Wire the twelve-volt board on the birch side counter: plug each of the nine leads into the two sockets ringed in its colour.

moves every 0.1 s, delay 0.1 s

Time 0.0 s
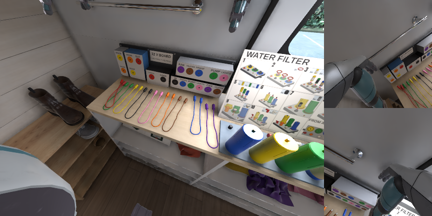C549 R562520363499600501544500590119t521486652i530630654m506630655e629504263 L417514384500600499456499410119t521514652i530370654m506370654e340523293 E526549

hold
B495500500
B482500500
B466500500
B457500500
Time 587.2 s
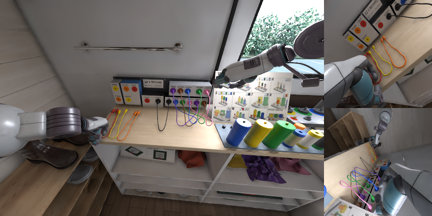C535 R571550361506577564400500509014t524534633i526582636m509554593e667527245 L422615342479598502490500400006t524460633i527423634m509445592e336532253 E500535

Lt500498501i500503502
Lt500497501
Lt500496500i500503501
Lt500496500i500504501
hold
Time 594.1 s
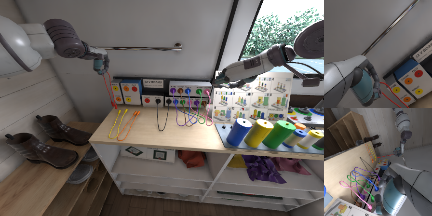C535 R571550361506577564400500509014t524534633i526582636m509554593e667527245 L422548402483591539492538408000t524450634i528434635m509444579e349514272 E500535

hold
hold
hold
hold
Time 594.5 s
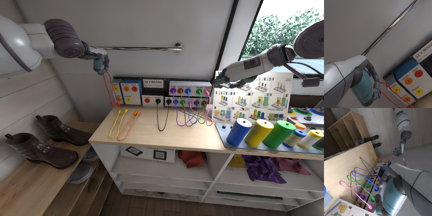C535 R571550361506577564400500509014t524534633i526582636m509554593e667527245 L422548402483591539492538408000t524450634i528434635m509444579e349514272 E500535

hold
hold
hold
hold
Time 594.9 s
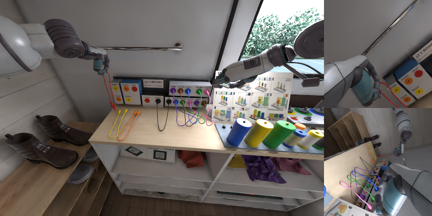C535 R571550361506577564400500509014t524534633i526582636m509554593e667527245 L422548402483591539492538408000t524450634i528434635m509444579e349514272 E500535

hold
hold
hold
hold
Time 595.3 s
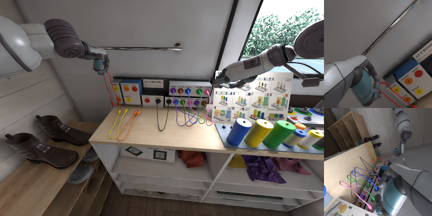C535 R571550361506577564400500509014t524534633i526582636m509554593e667527245 L422548402483591539492538408000t524450634i528434635m509444579e349514272 E500535

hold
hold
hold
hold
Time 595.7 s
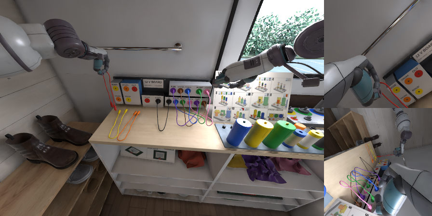C535 R571550361506577564400500509014t524534633i526582636m509554593e667527245 L422548402483591539492538408000t524450634i528434635m509444579e349514272 E500535

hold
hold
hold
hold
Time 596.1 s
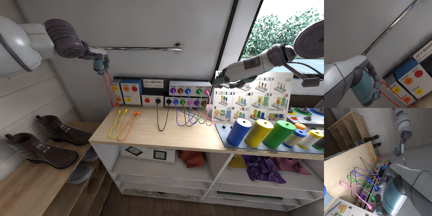C535 R571550361506577564400500509014t524534633i526582636m509554593e667527245 L422548402483591539492538408000t524450634i528434635m509444579e349514272 E500535

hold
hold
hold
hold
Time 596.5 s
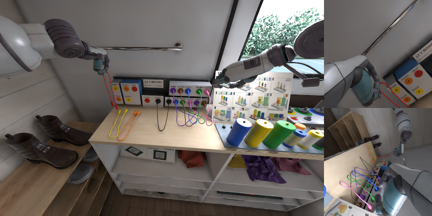C535 R571550361506577564400500509014t524534633i526582636m509554593e667527245 L422548402483591539492538408000t524450634i528434635m509444579e349514272 E500535

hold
L502493500
L505486499
L510481499t501494497i500504498
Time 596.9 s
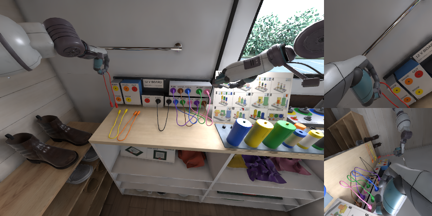C535 R571550361506577564400500509014t524534633i526582636m509554593e667527245 L422546402483591539491538408000t524450634i528434635m509444579e349514272 E500535

L514483498t501495497
L520489498e508500512
L524497498t501495497
L530501498499500500500t501494497
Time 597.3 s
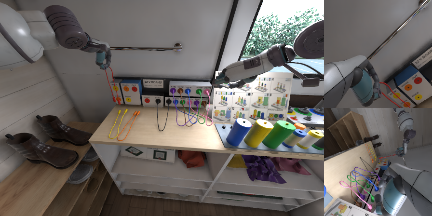C535 R571550361506577564400500509014t524534633i526582636m509554593e667527245 L430541401483591539491538408000t524450634i528434635m509444579e352513277 E500535

L534500497t501495497
L541499496e518491520
L545500495e521490522
L548500495e525488524
